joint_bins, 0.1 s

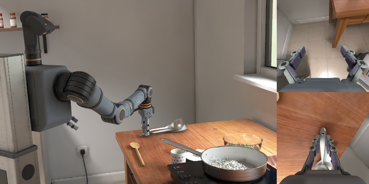R joints 51 -9 50 0 -93 41, 669 -114 30, 13 10 -99, 55 82 16, 17. L joints 4 40 97 73 -61 129, 570 283 42, 56 -52 -64, -73 -68 -9, 106. Torso joints 624. Camera -941 -1147 632, 82 54 -20, 54 -84 -5

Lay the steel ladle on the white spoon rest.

128 124 124 121 138 138 0 128 128 128 128 128 128 255 128
